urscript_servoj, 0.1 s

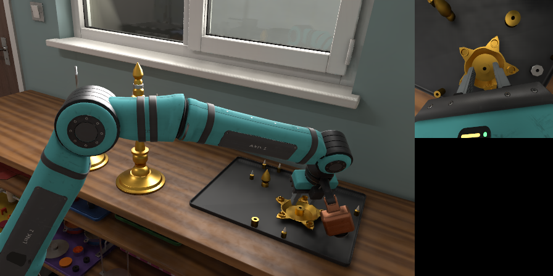R joints 74 23 80 25 76 87, 381 -768 57, 40 10 -91, 24 -97 0, 40. Base. Camera -474 -572 622, 90 9 -42, 13 -99 6
servoj([1.2858, 0.4036, 1.4019, 0.4343, 1.3327, 1.5142])
rq_move(162)
set_base([0.000, 0.000, 0.0000])

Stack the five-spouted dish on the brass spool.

servoj([1.2862, 0.4045, 1.4071, 0.4349, 1.3273, 1.5112])
set_base([0.000, 0.000, 0.0001])
